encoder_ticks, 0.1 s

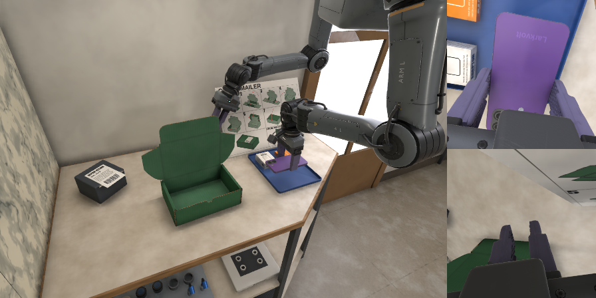R joints -10 17 -21 106 -29 -61 120, 400 -112 961, 38 23 -90, -81 -38 -44, 20. L joints -15 19 -59 104 -3 -80 -88, 120 10 888, -6 -4 -100, -47 88 -1, 71. Torso joints 667. Base. Camera 308 796 1449, 5 -83 -56, -100 -8 3
1938,2237,1808,3256,1720,1353,3413,20,1878,2259,1375,3229,2016,1137,1043,71,667,0,0,2048

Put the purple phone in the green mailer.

1938,2237,1807,3256,1721,1353,3413,20,1855,2222,1500,3243,1953,1100,988,65,667,0,0,2048
